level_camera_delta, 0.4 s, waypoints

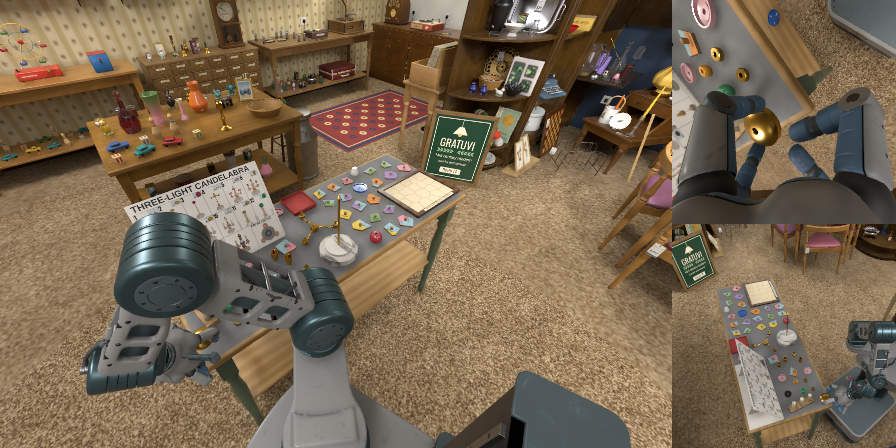R -349 735 322, 1 89 46, -73 32 -61, 48, tips 0 -46 158, 21 0 124, 0 21 124, -54 0 159. Base. Head -59 42. Camera 797, 0 68 74, 100 0 0

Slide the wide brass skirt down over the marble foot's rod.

R593412596500509500486t500512497i499500501m500500500r518500497
